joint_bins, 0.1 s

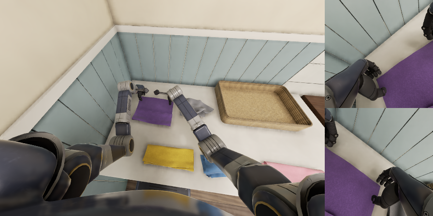R joints -12 39 -28 62 -5 -66 40, 609 22 43, 2 3 -100, 100 0 2, 40, tips 15 19 124, 21 75 125, 4 74 125, -13 75 122, -27 77 110. L joints 1 31 10 72 6 -66 -15, 618 235 43, 2 -4 -100, -100 7 -2, 40, tips 15 -19 124, 21 -74 126, 4 -74 125, -13 -75 122, -28 -77 109. Torso joints 612. Base. Head 8 55. Camera 106 11 662, 57 8 -82, 14 -99 0

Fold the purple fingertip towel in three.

128 127 128 128 128 129 128 106 128 129 128 128 128 128 128 128 128 128 126 128 128 126 128 128 127 128 128 128 129 128 107 128 127 128 128 128 128 128 128 128 128 130 128 128 130 128 128 128 128 128 128 128
